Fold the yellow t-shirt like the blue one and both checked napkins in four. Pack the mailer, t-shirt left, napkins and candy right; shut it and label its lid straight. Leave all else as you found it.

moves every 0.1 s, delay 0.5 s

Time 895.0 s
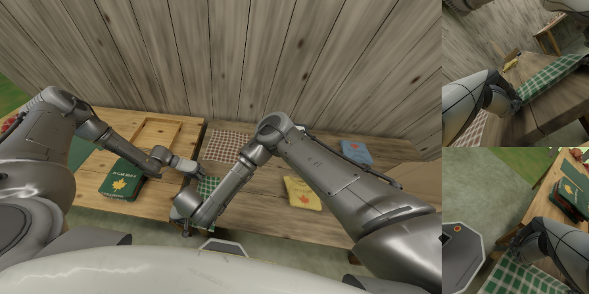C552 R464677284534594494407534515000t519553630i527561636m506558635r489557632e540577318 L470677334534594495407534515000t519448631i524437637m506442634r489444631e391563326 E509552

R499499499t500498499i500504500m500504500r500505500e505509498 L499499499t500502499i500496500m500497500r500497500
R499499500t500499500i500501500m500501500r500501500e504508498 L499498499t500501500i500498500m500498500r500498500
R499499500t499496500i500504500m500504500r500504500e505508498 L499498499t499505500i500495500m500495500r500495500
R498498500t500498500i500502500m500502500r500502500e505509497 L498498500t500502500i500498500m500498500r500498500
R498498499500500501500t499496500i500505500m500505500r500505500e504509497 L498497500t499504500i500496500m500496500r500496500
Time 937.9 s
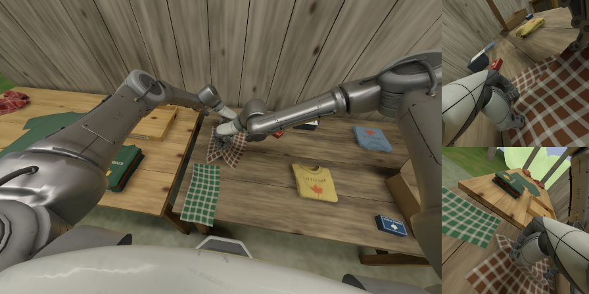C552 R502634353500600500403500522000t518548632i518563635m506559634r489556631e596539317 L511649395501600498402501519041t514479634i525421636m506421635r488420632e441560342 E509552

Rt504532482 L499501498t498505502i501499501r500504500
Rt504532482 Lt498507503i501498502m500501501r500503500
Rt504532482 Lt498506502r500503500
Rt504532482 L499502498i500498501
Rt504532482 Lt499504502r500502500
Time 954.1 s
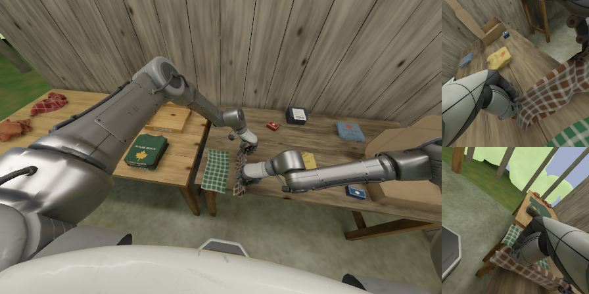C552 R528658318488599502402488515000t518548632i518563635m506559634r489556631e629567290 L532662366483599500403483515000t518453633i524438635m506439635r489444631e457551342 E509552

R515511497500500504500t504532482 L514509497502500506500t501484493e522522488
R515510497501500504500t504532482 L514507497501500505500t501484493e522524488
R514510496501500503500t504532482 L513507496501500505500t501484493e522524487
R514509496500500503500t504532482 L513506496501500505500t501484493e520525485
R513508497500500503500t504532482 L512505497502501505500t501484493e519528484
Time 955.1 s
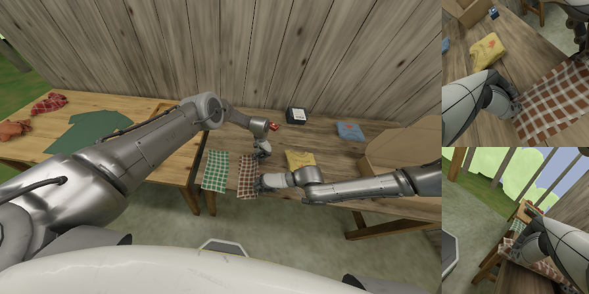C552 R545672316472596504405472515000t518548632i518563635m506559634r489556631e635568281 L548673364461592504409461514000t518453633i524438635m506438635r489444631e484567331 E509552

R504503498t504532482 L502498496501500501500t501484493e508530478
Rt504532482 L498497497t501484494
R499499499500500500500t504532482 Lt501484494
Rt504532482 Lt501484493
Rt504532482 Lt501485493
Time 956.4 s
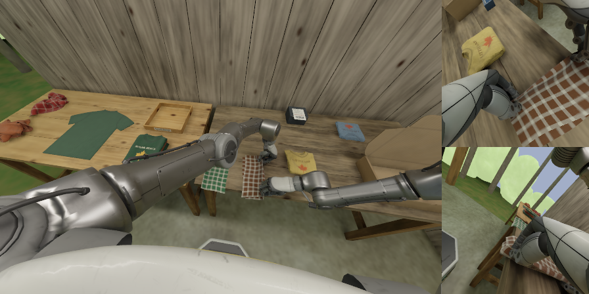C552 R552676314467594505407466515000t518548632i518563635m506559634r489556631e636569280 L554676363454588506413453513000t518453633i524438636m506438635r489444631e495589314 E509552

R501498499t498488502i500506501m501505501r500505500 L499497496499500498500t499508501i500495501m500495500r500495500e499506498
R502498499t499496500i500503500r500502500 L499497496500500497500t500503500i500498500m500498500r500498500e497503502
R501498499t499496500i500505500m500505500r500505500 L499497497500500497500t499504499i500495500m500495500r500495500e496500503
R501498499t500499500i500502500m500501500r500502500 L499497497500500497500t500501500i500499500m500499500r500498500e497499503
R502497498t499496500i500504500m500504500r500504500 L501496496500500496500t499504500i500496500m500496500r500496500
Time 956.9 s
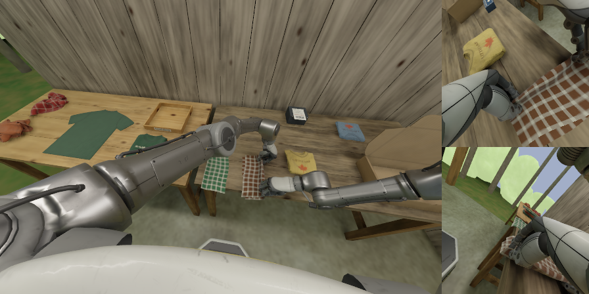C552 R552676314467594505407466515002t518544633i524562635m506562635r489563631e636568280 L554676363455589506412455514005t517458634i524438635m506437635r489437631e493583319 E509552

R503496498500500499500t500498500m500502500 L503495496500500496500i500498500m500498500
R504495498t499495500i500505500m500505500r500505500 L504493496500500496500t499505500i500495500m500495500r500495500
R505494498500500499500t500498500i500502500m500502500r500502500 L506493495500500495500t500502500i500498500m500498500r500498500
R505493498t499496500i500504500m500504500r500504500 L507492496500500495500t499504500i500496500m500496500r500496500
R505492498500501499500t500498500i500502500m500502500r500502500 L508492495499500495500t500502500i500498500m500498500r500498500
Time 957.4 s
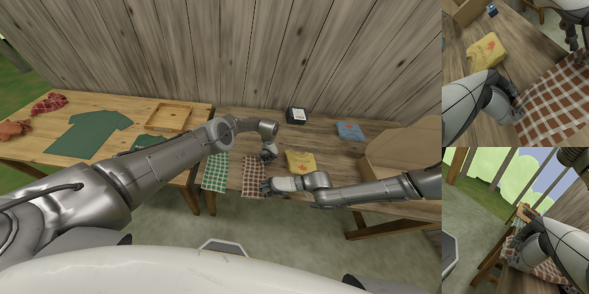C552 R554676314467594505407466515020t516533634i525568635m507569635r489569631e636567280 L556675363460591505410459515019t516467634i525432635m506432635r489431631e491582321 E509552

R506491498t499496500i500504500m500504500r500504500 L509492495499500496500t499505500i500495500m500495500r500495500
R505493498500500499500 L506494496500500497500
L502496496
R499499499
hold
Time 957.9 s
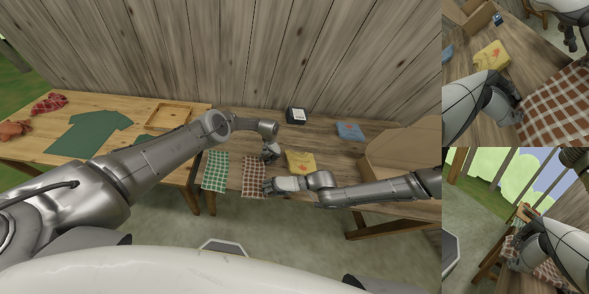C552 R557673314468595505407467515029t515528634i525573635m507573635r489574631e637564279 L559673361467594505407467515028t515472634i525427635m506427635r489426631e488578324 E509552

L498499499
R499499499
hold
hold
hold
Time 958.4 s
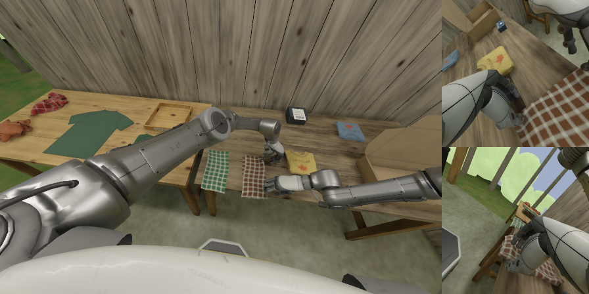C552 R559671313469595505406468515037t514524634i525577635m507577635r489578631e639561278 L563671360471596505406471515038t514476634i525422635m506422635r489421631e488577325 E509552

R498499500 L496499497
hold
hold
hold
R500497498499502501500t500498500i500502500m500502500r500502500 L495495498500497498500t500501500i500499500m500499500r500499500
R502495497499505501500t500499500i500501500m500501500r500501500 L491491497499494497500
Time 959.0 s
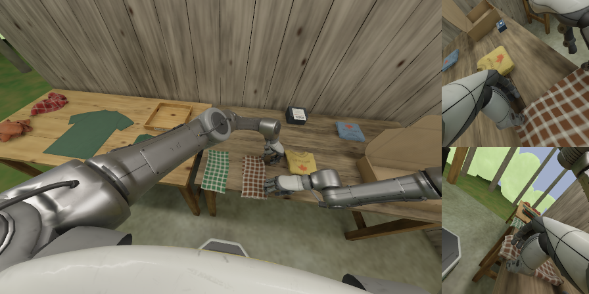C552 R559671313469595505406468515037t514524634i525577635m507577635r489578631e639561278 L563671360471596505406471515038t514476634i525422635m506422635r488421631e489577325 E509552

R501495496499507502500t500498500i500502500m500502500r500502500 L489489497499493496500t500502500i500498500m500498500r500498500e482489515
R502495496499507502500i500501500m500501500r500501500 L489489496498492496500t500501500i500499500m500499500r500499500e480490512
R502495496500507502500t500497500i500502500m500503500r500502500 L489488495498491496500t500503500i500498500m500498500r500498500e481488512
R503495496499508502500t500499500i500501500m500501500r500501500 L488488494498491496500t500501500i500499500m500499500r500499500
R503495495499509503500t500497500i500502500m500502500r500503500 L487488493498490495500t500503500i500497500m500497500r500498500
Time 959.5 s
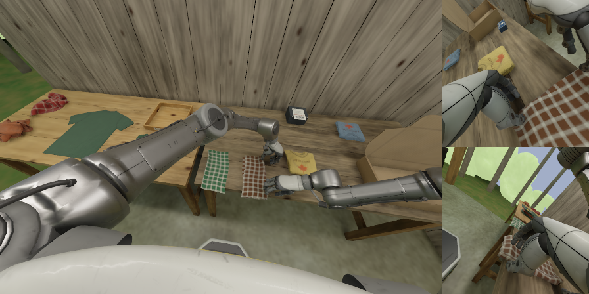C552 R559670313468595505407468517039t514523634i525578635m507578635r489579632e639561277 L561670360473596504405472512039t514477634i525422635m506422635r488421631e486575327 E509552

R502494495499509503500t500499500i500501500m500501500r500501500 L487488493498490495500t500501500i500499500m500499500r500499500
R501495494499510503500t500497500i500503500m500503500r500503500 L486489492497489495500t500503500i500497500m500497500r500497500
R501495494499511503500t500499500i500501500m500501500r500501500 L486489491497488495500t500501500i500499500m500499500r500499500
R501495494499511504500t500497500i500503500m500502500r500503500 L485491490497488494500t500503500i500498500m500498500r500498500
R500496494499511504500t500499500i500501500m500501500r500501500 L485492489497487494500t500501500i500499500
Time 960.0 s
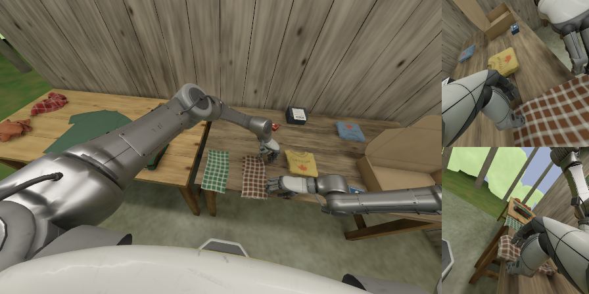C552 R561668312465593508412465531043t514521634i525580635m507581635r489581632e644563267 L557665357480598497402480497043t514479634i525420636m507419635r488419631e475566335 E509552

R500497494499512504500t500497500i500503500m500503500r500503500 L485494488497487494500t500503500i500497500m500497500r500497500
R499498494499512504500t500499500i500501500m500501500r500501500 L486495487498487494500t500501500i500499500m500499500r500499500
R498499493501512504500t500497500i500503500m500503500r500503500 L485498483501487492500t500503500i500497500m500497500r500497500
R497500492504512505500t500499500i500501500m500501500r500501500 L484499480504487490500t500501500i500499500m500499500r500499500
R497501491505513505500t499497500i500503500m500503500r500503500 L483500477505487489500t500503500i500497500m500497500r500497500
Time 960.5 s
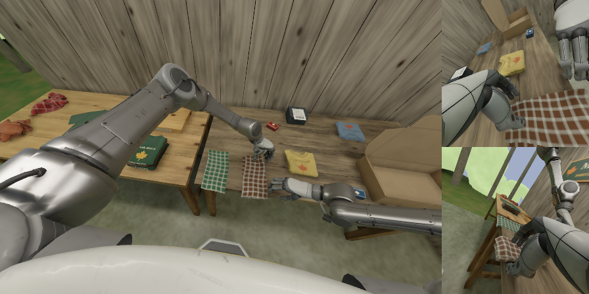C552 R562666310461591512422460548049t513518634i525584635m507584636r488585632e648570251 L550660353492599489403490476049t513482634i525417636m507416635r488416631e464555340 E509552

R496501490506513505500t500499500i500501500m500501500r500501500 L482501475506487489500t500501500i500499500m500499500r500499500e485508503
R495502490506514505500t499497500i500503500m500503500r500503500 L481503472507487489500t500503500i500497500m500497500r500497500e468530507
R492503490506514505500t500499500i500501500m500501500r500501500 L479505471508486488500t500501500i500499500m500499500r500499500e465543505
R492503490506514505500t499497500i500503500m500503500r500503500 L481505469508486488500t499503500i500497500m500497500r500497500e466552501
R493504490506514506500t500498500i500501500m500501500r500501500 L483506467508487488500t500502500i500499500m500499500r500499500e463564495
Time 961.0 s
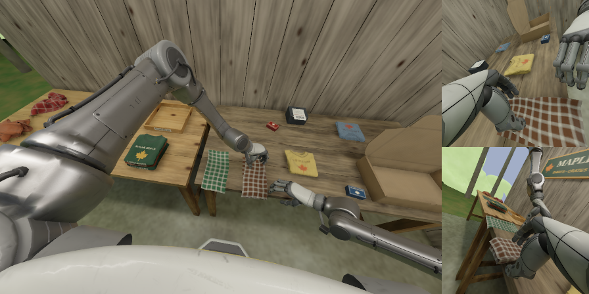C552 R562665307457588522438453563055t513516634i525586635m507587636r488587632e646587223 L543658345510599491412505453055t513485634i525414636m507413635r488413631e462542341 E509552

R494505490506513506500t499497500i500503500m500503500r500503500 L485506467508487488500t499503500i500497500m500497500r500497500e462572488
R493505491506513505500i500501500m500501500r500501500 L486507469508486488500i500498500m500499500r500499500e463578479
R492505493505513505500t500497500i500503500m500503500r500503500 L487508472507486487500t500503500i500497500m500497500r500497500e467577471
R492505494505513505500 L489508476508487487500m500498500e471573464
R493506495505513505500t500497500i500503500m499503500r500503500 L492509480508487489500t500503500i500497500m500497500r500497500e483561465
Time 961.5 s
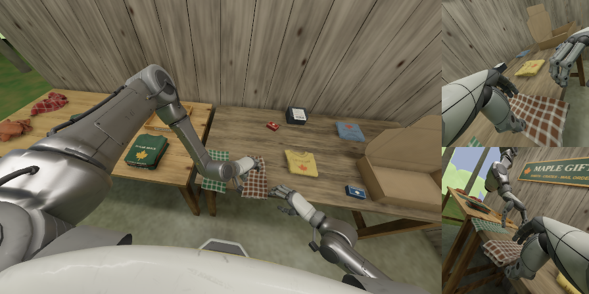C552 R560666302457580541461442571061t512512634i525590635m507590635r488591632e628608192 L534660330531595509430529435061t512488634i525410636m507410635r488409631e450556343 E509552

R494506497506512505500 L495509483508488490500e496549468
R495507499506509503500t500498500i500502500m500502500r500502500 L497510486509491492500t500502500m500498500r500498500e498541470
R495507499506506501500t500498500i500502500 L499511488510493494500t500502500i500499500e497537470
R495508499506505500500m500501500 L499512489510494496500e501531472
R495509500506505500500m500501500r500501500 L500512490510495496500i500499500m500499500r500499500e502528473
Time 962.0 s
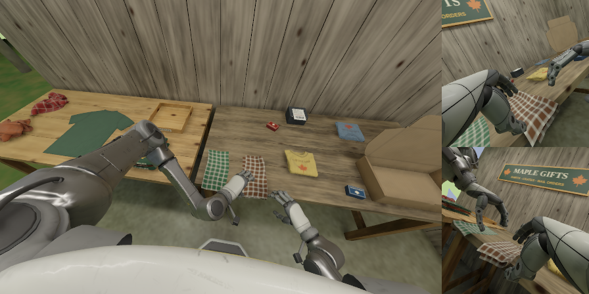C552 R557669299461571559485432572068t512509634i525593635m507593635r488594632e606619175 L528663317546583531457551426068t512491634i525407636m507407635r488406631e433594331 E509552

R495509500506505501500 L500513490509496496500e499528471
R495510500505504501500 L500515491509496497500e499527470
R495510501505504500500 L501514492508496497500e504522473
R496510502505504500500t500499500i500501500m500501500r500501500 L502514493507496497500t500501500i500499500m500499500r501499500e506519474
R496510501505504500500 L502514494507496497500e507518474
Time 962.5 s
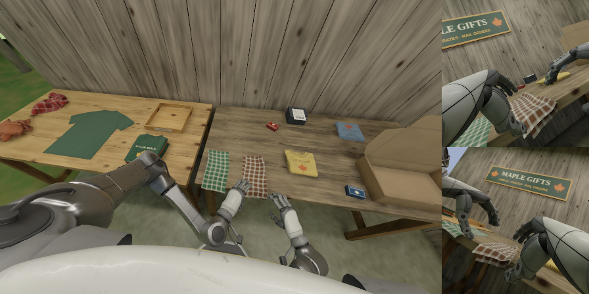C552 R555673300468562572498424565074t511506634i525596636m506596635r488596632e594624172 L527669311549570551475568431073t511494634i525405636m507404635r488404631e431616315 E509552

R496510501504504500500 L502514495507496497500r500499500e507516476
R496509502504503500500 L503513496506497497500e508514478
R497508502504503500500t500499500i500501500m500501500r500501500 L503512496506497498500t500501500i500499500m500499500e508512479
R497508502503503501500 L503511497505497498500r500499500e508511480
R497507501502502501500 L503510498504497499500e508509483
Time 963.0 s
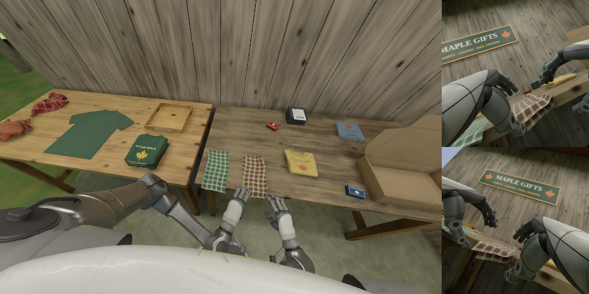C552 R553679301473554580504418557075t511506634i525597636m506597635r488597632e590628175 L528676307549558565484579441075t511495634i525404636m507403635r489403631e432629300 E509552

R498503500502501500500 L501506498503499499500e505505490
hold
L499499499500500500500
hold
hold
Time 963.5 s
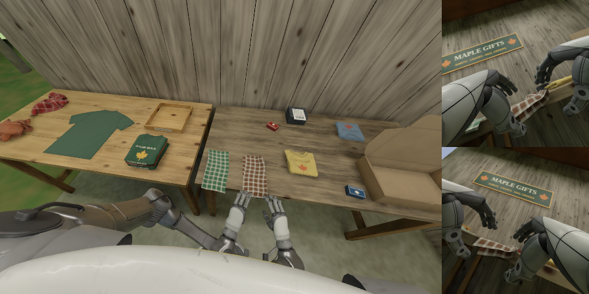C552 R552683302478548585508414551077t511505634i525598636m507598635r488598632e586632180 L530683306547548574491586450077t511495634i525403636m507402635r489402631e437637288 E509552

hold
L500499500
R500500500 L501499501
hold
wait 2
R499498500t500499500i500501500m500501500 L500501500t500501500i500499500m500499500r500499500
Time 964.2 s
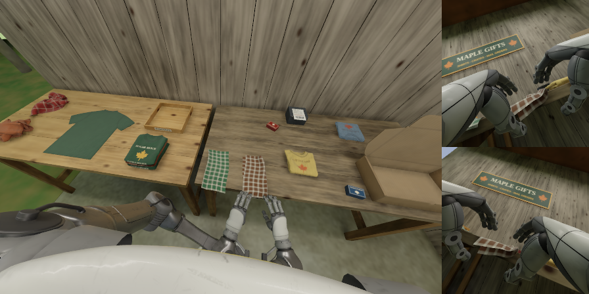C552 R552684303478547586508413549077t511505634i525598636m507598635r488598632e585633181 L530684306546547575492587451077t511495634i525402636m507402635r489402631e438638285 E509552

R499497502r500501500 L500503502t500503500i500498500m500498500r500498500e499502495
R499497505 L501503504
R499497506500501500500t500498500i500501500m500501500r500502500 L501503504i500498500m500498500r500498500
R499497507 L502503506
R499497508 L502503508
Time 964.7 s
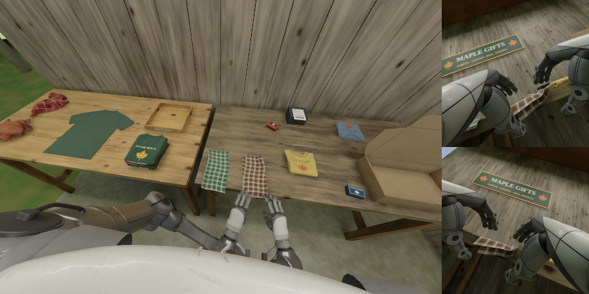C552 R552684303478547586508413549077t511505634i525598636m507598635r488598632e586633181 L531684306546547575492587451077t511496634i525402636m507402635r489401631e438638285 E509552

R500497510 L502501509
R501498511 L502500510
R501498511 L502499512
R501498512 L502499513
R501499512 L501499513
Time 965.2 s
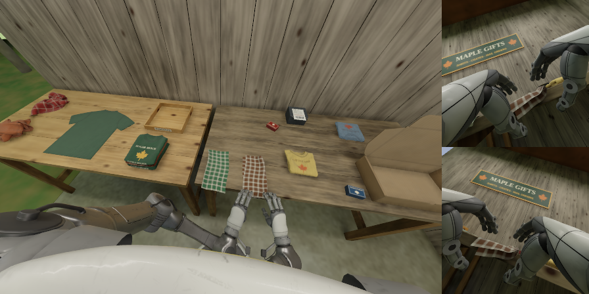C552 R552683306479547586508413549080t511502634i525599636m507599635r488600632e584634182 L532686309546547575492587451082t511498634i525400636m507400635r488399631e439638284 E509552

R501499511 L501499513
R501499510 L501499512
R500499508 L501499509
R500499504 L500499505
hold
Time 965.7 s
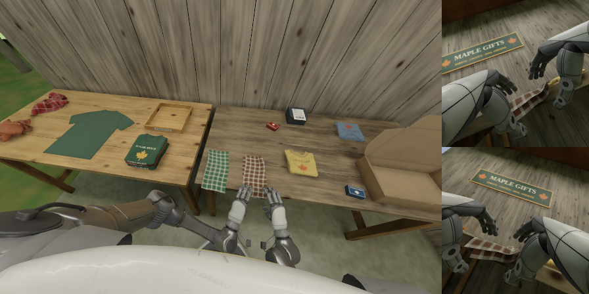C552 R553682313479547586508413549081t511502634i525599636m507599635r488600632e584636186 L533686316547547575492587451082t511498634i525400636m507399635r488399631e440637286 E509552

hold
hold
Ri500499500m500498500r500499500 L499499498i499501500m500502500r500502500
R499499498t500502500i500496500m500496500r500496500 L499498497t500497500i499504500m500504500r500504500
Ri500496500m500496500 L499498496i500504500m500504500r500505500
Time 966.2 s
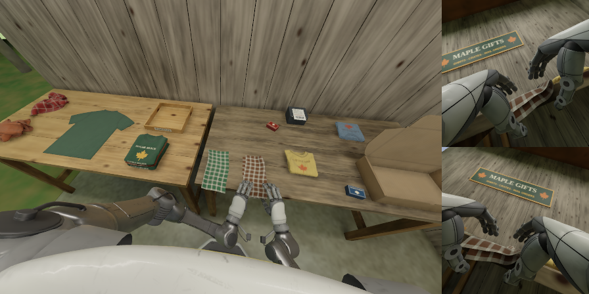C552 R553682317479547586508414550081t511502634i525599636m507599635r488600632e583637190 L534686321546547575492587451082t511498634i525400636m507399635r488399631e441636289 E509552

R499499498t500502500i500496500m500496500r500496500 L499497496i500504500m500505500r500505500
R499498498t500502500i500496500m500496500r500496500 L499497497t500497500i500504500m500504500r500504500
R499498498t501504500i500496500m500495500r500495500 L499498498i500504500m500505500r500504500
R499499498t501507500i500496500r500495500 L499498497t500498500i500504500m500504500r500504500
R499499498t500501500i500499500m500499500r500495500 L499497497t501496500i500504500m500504500r500504500
R499499498t500506500i499495500m500497500r500496500 L499497497t501493500i500504500m500504500r500504500
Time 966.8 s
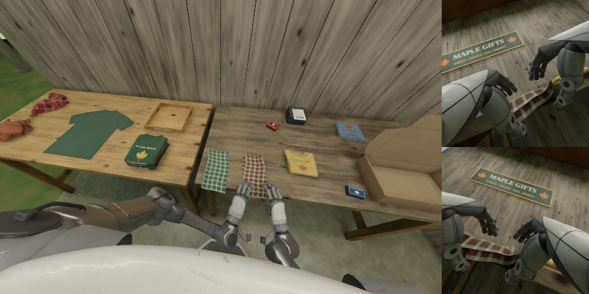C552 R553682317479547586508414550076t511504634i525596636m506596635r488597632e583637189 L534686320546547575492587451077t511496634i525403636m507403635r489403631e440636288 E509552

R500498498t500500499i500497500m500497500r500498500 L500497497t501496500i500504500m500504500r500504500
R500498498t501504500i500495500m500495500r500496500 L500498497t501497500i500505500m500504500r500504500
R499498498t501504500i500495500m500495500r500495500 L499498497t501497500i500505500m500504500r500504500
R499499498t501505500i500495500m500495500r500495500 L499497498t501496500i500504500m500504500r500504500
R499499498t501505500i500495500m500495500r500496500 L499497498t501495500i500504500m500504500r500504500
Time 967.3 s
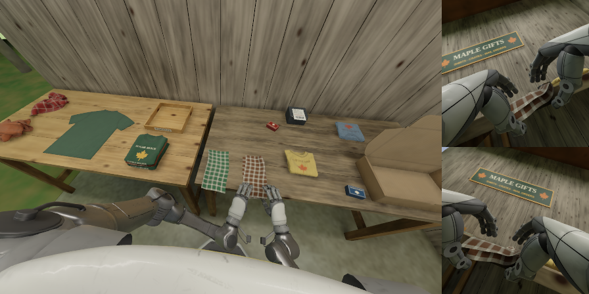C552 R553682316479547586508414550065t512509634i525590636m506590635r488590632e583637189 L534685319546547575492587451067t511493634i525409636m507410635r489409631e439636288 E509552

R499498498t501504500m500496500r500497500 L499497498t501496500i500504500m500504500r500504500
Rt501504500i500496500m500496500r500496500 L499497498t501495500i500505500m500504500r500505500
Rt501504500i500496500m500496500r500496500 L499497498t501496500i500504500m500504500r500504500
R499499498t501505500i500496500m500496500r500495500 Lt501495500i500504500m500505500r500505500
R499498498t501504500i500496500m500496500 L499498498t501495500i500504500m500504500
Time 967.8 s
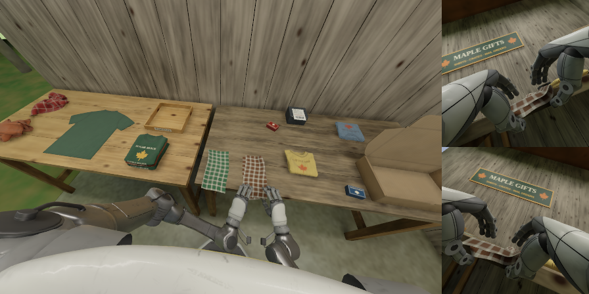C552 R553681315479547586508414550052t513515634i525583636m506583635r488583632e583637188 L534684318546547575492587451053t513486634i525416636m507416635r489416631e439636288 E509552

R499498498t501504500i500496500m500496500r500496500 L499497498t501495500i500504500m500504500r500504500
Rt501504500i500497500m500497500r500497500 Lt501495500i500504500m500503500r500503500
R499499498t501504500i500496500m500496500r500496500 L499497499t501495500i500504500m500504500r500504500e501498504
R499498498t501504500r500497500 L499497499t501495500i500503500r500503500
Rt501504500i500496500m500496500r500496500 L499497499t501495500i500504500m500504500r500504500
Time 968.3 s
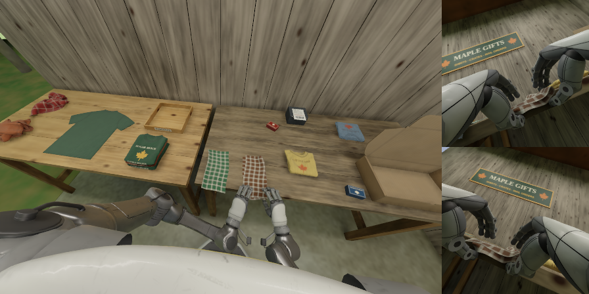C552 R553681315479547586508414550039t514521634i525577636m506577635r488577632e583636187 L534683317546547575492587451039t514479634i525423636m507423635r489423631e438636288 E509552

R500498498t501504500i500496500m500497500r500496500 L499498498t501496500m500504500r500504500
Rt501504500i500496500m500496500r500496500 L499497498m500501500r500505500
R499499498t501504500i500497500m500496500r500497500 L499497499t501492498i500506498m500502499r500507500
R499499498t501504500i500496500m500496500r500496500 Lt500498500i500504500m500503500r500501500
R499498499t501504500i500496500m500496500r500496500 L499498499t500497500i500504500m500504500r500502500
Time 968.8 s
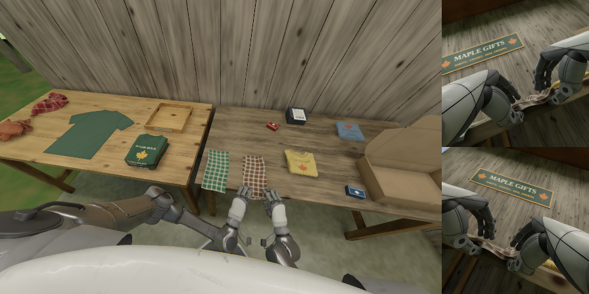C552 R553680314479547586508413549027t515527634i525571636m506571635r488571632e583636187 L533681317546547575492587451025t515471634i525429636m507429635r489429631e438636290 E509552

R499498499t501504501 Lt500499501m500504501
Rt501504501 L499498499t500499500m500501500r500503500
Rt500505499i500495499m500497499r500497500 Lt500494498i500504499m500502499r500505500
Rt501511496i499491497m500494498r500494500 Lt500499500i501500500m500501500r499500500
Rt501514495i498489497m500493498r500491500 Lt500499500i500499500m500501500r500501500
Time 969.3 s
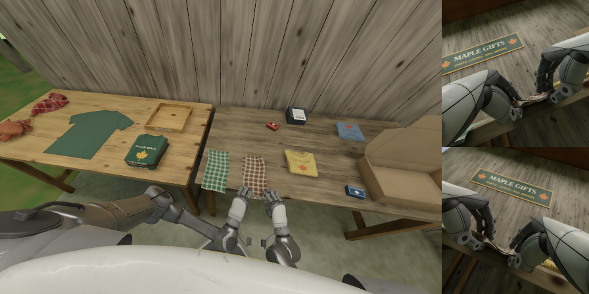C552 R553680314479547586508414550015t516533634i525565636m506565636r488565632e583636186 L533680317546547575492587451012t516463633i525436635m507433635r489436631e438636290 E509552

Rt501514495i499492497 Lt500494498i499503499m500502499r500503500
Rt501514495i499492497m500496498 L499499499t500500501i500502500m500502500r500501500
Rt501512495 Lt499500500i500499500m500501500r500501500
Rt501510497i498494498m500497499 Lt500494498i500502499m500502499r500502500
Rt500508497i499495498 Lt501485494i499507497m500504498r500503500
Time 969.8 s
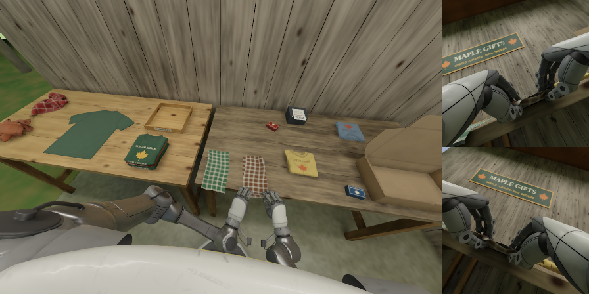C552 R553680314479547586508413549002t517541634i525557635m506561635r488560632e583636186 L533680316546547575492587451005t517460633i525439635m507437635r489439631e438636290 E509552

Rt500507498 Lt501485494i499508497m500505498r500503500
Rt500506498i499496498r500499500 Lt499505502i500497501m500498501r500498500
Rt500504499i499497500m500498500 Lt500498500i499501500m499500500r500499500
Rt500503500m500499500 Lt500490497i499505498m499503499r500501500
Rt500505499i499496499m500498500 Lt501485494i499508497m500505498r500502500
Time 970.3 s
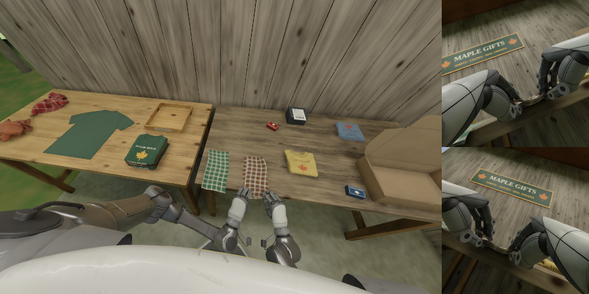C552 R553680314479547586508413549000t517542633i524556635m507558635r488553632e583636186 L533680316546547575492587451000t518456633i525441634m507440634r488442631e438635290 E509552

Rt501512496i499492497m499496498r500499500 Lt501486494
Rt502517494i498489496m499494498 Lt501487495
Rt502517494 Lt501487495
Rt502517494 Lt501487495
Rt502518493m500494497 Lt501487495
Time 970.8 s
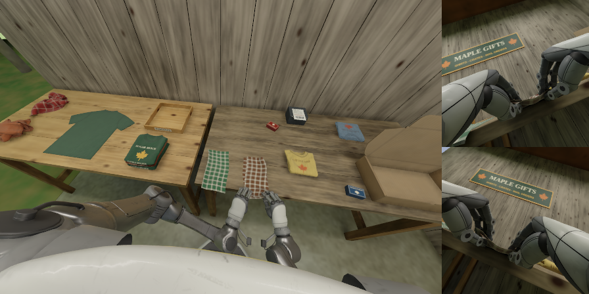C552 R553680314479547586508413549000t517541634i524556636m507557635r488552632e583636186 L533680316546547575492587451000t518456633i524441634m506440634r488443631e438635290 E509552

Rt502518493 Lt501487495
Rt502518493i498489495 Lt501487495
Rt502518493 Lt501487495
Rt502518493 Lt501487495
Rt502518493 Lt501487495
R499499499499500500500t502518493 L499498499499500500500t501487495
R499496499497500500500t502518493 L499496500497500500500t501487495
R499493500495500500500t502518493 L499494501495500501500t501487495
R499492501494500501500t502518493 L499492501494500501500t501487495
R499492501493500501500t502517494 L499491501493500501500t501487495
R499491502492500501500t502517494 L499490502492500501500t501487495
R499490502492500501500t502517494i497489496 L500490502492500501500t501487495
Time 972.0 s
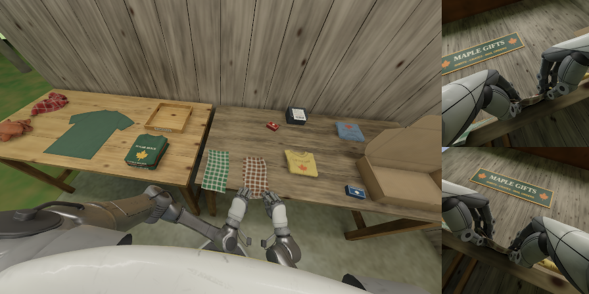C552 R552680313479548585508414551000t517542634i526555635m506557635r489551632e583636185 L533679316546548575492586450000t518455633i525440634m507441634r488444631e437635290 E509552

R500489503492500501500t502517494 L500490503491500501500t501487495
R500489503491500501500t502517494 L499489504491500501500t501487495
R500489504489500502500t502518493 L499489504489500501500t501487495e492493510
R500488505487500502500t502518493m500494497 L499489506488500502500t501487495
R500487507486500502500t502518493 L500488508487500502500t501487495
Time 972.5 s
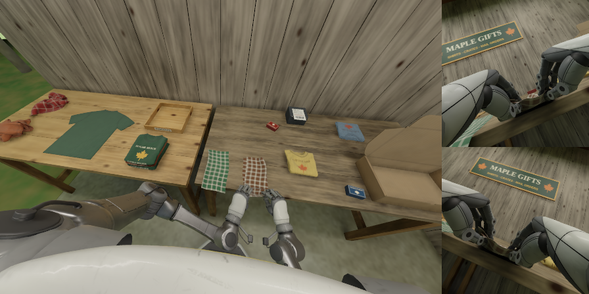C552 R552676314478559578509422561000t517543634i526555635m506555635r489551632e575635180 L533676317545558567490578439000t518455633i525440634m507441634r488444631e433634293 E509552

R500488508486500502500t502518493e459505523 L500487509486500502500t501487495
R500488510485500502500t502518493e475507527 L501487510485500502500t501487495
R501488512484500502500t502518493e487509530 L502488512485500502500t501487495
R502489514484500502500t502518493e497511533 L502489513484500503500t501487495
R502490515484501502500t502518493i497488495e507512535 L502490514484500503500t501487495
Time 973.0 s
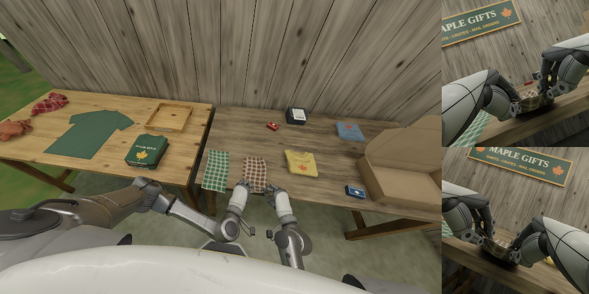C552 R553671317476572565511436576000t517543634i526555636m507555635r489551632e552637180 L533671320543573554488564424000t518455633i525440634m507441634r488444631e428630297 E509552

R502493515484501502500t502518493e516512536 L501492515485500502500t501487495
R502494515485500502500t502518493e524512536 L501493515486500502500t501487495
R502495516485500502500t502518493e529511538 L502494516486500503500t501487495
R502495518485500502500t502518493e533508541 L502495518486500503500t501487495
R502496519486500502500t502518493e535505543 L502496520486500502500t501487495
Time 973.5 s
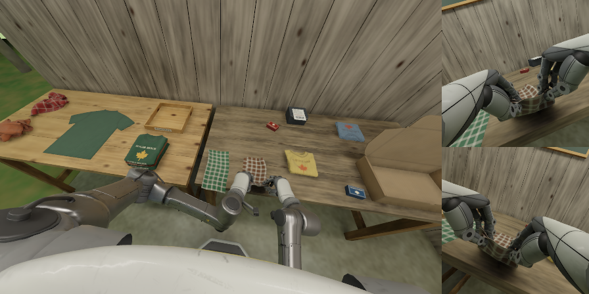C552 R553665322472587541514461591000t517543634i526556636m507555635r489551632e540641194 L534666325539587530485538409000t518455633i525440634m507441634r488444631e425625303 E509552

R502496520486499502500t502518493e536503545 L502496520486500502500t501487495
R502496520485499502500t502518493e535499547 L502496520486500502500t501487495
R503496521486500502500t502518493e534495547 L502496520485500502500t501487495
R503497521486500502500t502518493e533492545 L502497520485500503500t501487495
R502498520486500502500t502518493e531490544 L501498520486500503500t501487495
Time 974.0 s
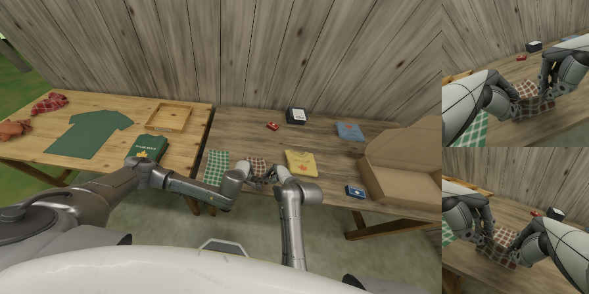C552 R554663330468593515516489598000t517543634i526555636m507555635r489551632e553647214 L534664334535593505484511402000t518455633i525440634m507441634r488444631e424618312 E509552

R502499518487500502500t502518493e528488540 L502499519488500502500t501487495
R502500518489500502500t502518493e524487536 L501500518489500502500t501487495
R502501518491500502500t502518493e515488532 L501501517491500501500t501487495
R502504517492500501500t502518493 L501504517492500501500t501487495
R501506516493500501500t502518493 L501506517493499501500t501487495
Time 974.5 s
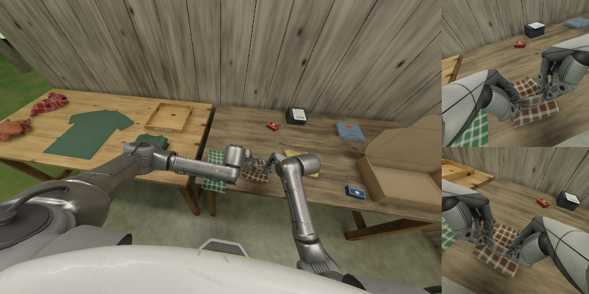C552 R555662341464593489515517597000t517543634i526555636m507555635r489551632e571645238 L536662344531592478484483403000t518455633i525440634m507441634r488444631e426608321 E509552

R501507516493500501500t502518493 L501507516493499501500t501487495
R502508515493500501500t502518493 L501508514493500501500t501487495
R501508513494500501500t502518493 L501508513494500502500t501487495
R500508510495500501500t502518493 L501508511495500501500t501487495
R501507509495501500500t502518493 L500507509495500501500t501487495
